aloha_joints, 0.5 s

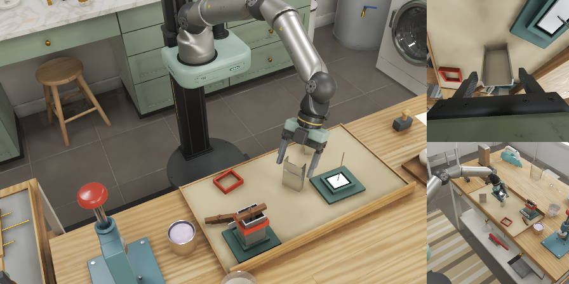R joints -21 61 -36 55 7 57 64, 772 -30 92, 21 -42 -88, 89 47 -1, 80. Torso joints 523. Base. Camera 1377 -509 898, -68 28 -68, 43 90 -6
[-0.364, 1.071, -0.633, 0.961, 0.115, 1.003, 1.116, 0.73, 0.523, 0.000, 0.000, 0.000]

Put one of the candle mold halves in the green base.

[-0.362, 1.067, -0.633, 0.955, 0.114, 1.011, 1.114, 0.41, 0.524, 0.000, 0.000, 0.000]
